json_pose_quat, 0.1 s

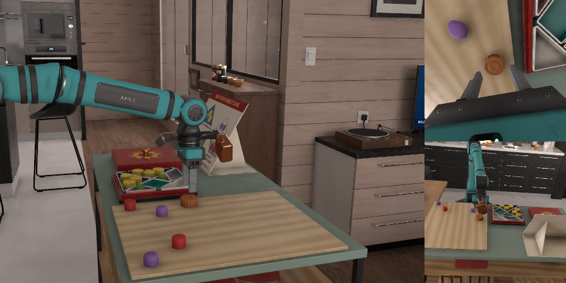R 741 254 72, 0 0 -100, -20 98 0, 60. Camera 666 -1063 512, 10 97 -23, 99 -10 1
{"arm": {"position": [0.741, 0.254, 0.072], "rotation": [0.000, 0.101, -0.995, -0.001], "gripper": 0.060}}

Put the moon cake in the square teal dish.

{"arm": {"position": [0.740, 0.253, 0.067]}}
